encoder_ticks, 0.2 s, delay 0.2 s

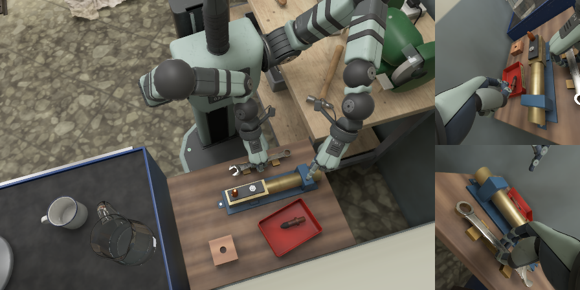R joints 145 -4 71 131 66 -2 44, 367 7 31, 2 -2 -100, 100 -5 2, 14, tips 13 25 105, 20 51 106, 6 51 105, -8 35 49. L joints 160 34 32 112 22 -30 -52, 471 136 138, -1 0 -100, -66 75 1, 0, tips 28 -66 79, 24 -90 104, 5 -34 54, -8 -32 49. Torso joints 639. Base. Camera 664 -186 937, -40 9 -91, 35 93 -6
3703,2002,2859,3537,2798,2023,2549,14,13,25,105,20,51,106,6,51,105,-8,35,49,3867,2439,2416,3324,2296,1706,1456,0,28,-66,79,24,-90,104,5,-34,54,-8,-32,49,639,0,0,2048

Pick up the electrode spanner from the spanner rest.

3780,2074,2905,3502,2804,1913,2454,0,13,34,103,19,47,104,5,48,104,-8,36,47,3867,2439,2415,3324,2296,1706,1456,0,27,-66,80,24,-94,102,5,-34,54,-8,-32,49,639,0,0,2048
